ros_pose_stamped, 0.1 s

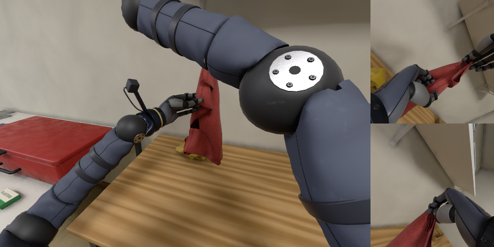R 646 -98 548, 38 -56 -74, 41 -62 67, 0, tips 13 59 116, 22 45 121, 4 63 128, -13 50 122, -27 53 109. L 602 -71 414, 8 -99 14, -100 -8 0, 18, tips 15 -33 122, 21 -65 124, 4 -67 124, -13 -67 122, -27 -68 110. Base. Head -3 24. Camera 143 -5 537, 91 -5 -41, -5 -100 0
right_pose: {position: {x: 0.6462, y: -0.0979, z: 0.5477}, orientation: {x: 0.893, y: 0.268, z: 0.107, w: 0.346}}
right_gripper: {position: 0.0000}
right_thumb: {thumb_x: 0.0133, thumb_y: 0.0595, thumb_z: 0.1157}
right_index: {index_x: 0.0217, index_y: 0.0452, index_z: 0.1212}
right_middle: {middle_x: 0.0036, middle_y: 0.0630, middle_z: 0.1281}
right_ring: {ring_x: -0.0126, ring_y: 0.0504, ring_z: 0.1218}
right_little: {little_x: -0.0275, little_y: 0.0525, little_z: 0.1093}
left_pose: {position: {x: 0.6020, y: -0.0711, z: 0.4143}, orientation: {x: 0.482, y: -0.446, z: 0.555, w: 0.511}}
left_gripper: {position: 0.0178}
left_thumb: {thumb_x: 0.0154, thumb_y: -0.0330, thumb_z: 0.1224}
left_index: {index_x: 0.0207, index_y: -0.0651, index_z: 0.1243}
left_middle: {middle_x: 0.0040, middle_y: -0.0666, middle_z: 0.1242}
left_ring: {ring_x: -0.0127, ring_y: -0.0665, ring_z: 0.1217}
left_little: {little_x: -0.0274, little_y: -0.0685, little_z: 0.1096}
base: {forward: 0.0000, left: 0.0000, turn_left: 0.000}
head: {pan: -0.052, tilt: 0.420}

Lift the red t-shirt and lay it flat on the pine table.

right_pose: {position: {x: 0.6460, y: -0.0979, z: 0.5479}, orientation: {x: 0.893, y: 0.268, z: 0.107, w: 0.346}}
right_thumb: {thumb_x: 0.0195, thumb_y: 0.0750, thumb_z: 0.1055}
right_index: {index_x: 0.0194, index_y: 0.0353, index_z: 0.1156}
right_middle: {middle_x: 0.0046, middle_y: 0.0450, middle_z: 0.1195}
right_ring: {ring_x: -0.0126, ring_y: 0.0503, ring_z: 0.1218}
right_little: {little_x: -0.0274, little_y: 0.0531, little_z: 0.1093}
left_pose: {position: {x: 0.6020, y: -0.0710, z: 0.4143}, orientation: {x: 0.482, y: -0.445, z: 0.555, w: 0.511}}
left_gripper: {position: 0.0021}
left_thumb: {thumb_x: 0.0170, thumb_y: -0.0499, thumb_z: 0.1169}
left_index: {index_x: 0.0206, index_y: -0.0565, index_z: 0.1222}
left_middle: {middle_x: 0.0040, middle_y: -0.0615, middle_z: 0.1233}
left_ring: {ring_x: -0.0127, ring_y: -0.0629, ring_z: 0.1217}
left_little: {little_x: -0.0274, little_y: -0.0652, little_z: 0.1095}
base: {forward: 0.0000, left: 0.0000, turn_left: 0.001}
head: {pan: -0.052, tilt: 0.422}
